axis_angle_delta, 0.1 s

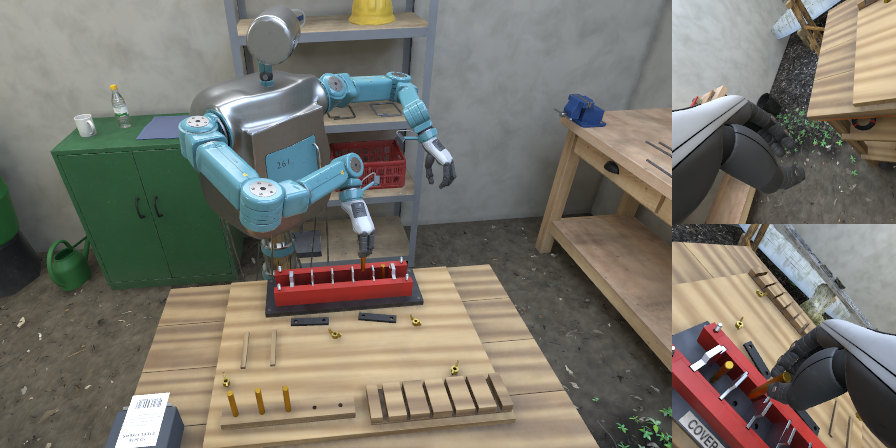R 434 -54 1019, 0 0 -100, 84 -55 0, 4, tips 15 37 124, 22 58 125, 4 55 125. L 421 331 1056, 0 0 -100, -100 0 0, 23, tips 15 -28 124, 22 -66 125, 5 -66 125. Base. Camera 1002 -763 1716, -57 60 -56, 74 67 -3

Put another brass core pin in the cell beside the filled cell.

right position: -0.2 0.0 -2.1; rotation: -0.44 -0.90 0.00 2.1; gripper: 0.0; thumb: 0.1 0.7 -0.2; index: 0.0 -0.5 -0.2; middle: 0.0 -0.2 -0.1
left position: 0.0 0.0 0.0; gripper: 2.4; thumb: 0.0 0.0 0.0; index: 0.0 0.0 0.0; middle: 0.0 0.0 0.0
base: 0.0 0.0 0.0
